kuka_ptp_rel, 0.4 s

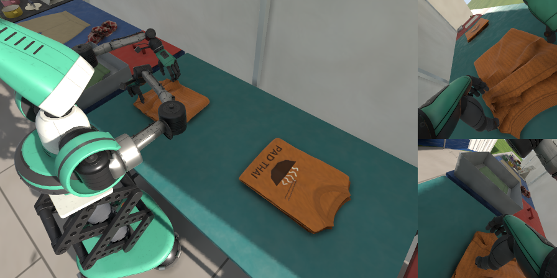R joints 98 -1 -91 81 96 -53 -18, 409 235 64, 0 -1 -100, -11 99 -1, 67, tips 15 6 124, 21 88 125, 4 88 126, -13 88 122, -27 90 109. L joints 95 45 -83 57 120 -78 -76, 621 267 63, 0 0 -100, -13 99 0, 67, tips 15 -6 124, 21 -88 126, 4 -88 125, -13 -88 122, -28 -90 109. Torso joints 180. Base. Camera 70 -755 902, 39 50 -77, 75 -66 -5

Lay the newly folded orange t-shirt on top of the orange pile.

R: PTP_REL {A1 -0.24, A2 -0.84, A3 0.03, A4 -1.78, A5 0.28, A6 -0.45, A7 -1.05}
R: GRIP(71.2)
R: SET_thumb({thumb_x 0.0, thumb_y -4.1, thumb_z -0.2})
R: SET_index({index_x 0.1, index_y 4.5, index_z 0.0})
R: SET_middle({middle_x 0.0, middle_y 2.9, middle_z -0.3})
R: SET_ring({ring_x 0.0, ring_y 5.1, ring_z -0.2})
R: SET_little({little_x -0.2, little_y 3.3, little_z -0.7})
L: PTP_REL {A1 -0.73, A2 0.72, A3 0.45, A4 0.30, A5 0.70, A6 0.44, A7 -0.27}
L: GRIP(70.9)
L: SET_thumb({thumb_x -0.1, thumb_y 4.3, thumb_z -0.2})
L: SET_index({index_x 0.5, index_y -2.9, index_z -0.1})
L: SET_middle({middle_x 0.4, middle_y -3.9, middle_z 0.2})
L: SET_ring({ring_x -0.2, ring_y -4.2, ring_z 0.6})
L: SET_little({little_x 0.1, little_y -3.1, little_z -1.5})
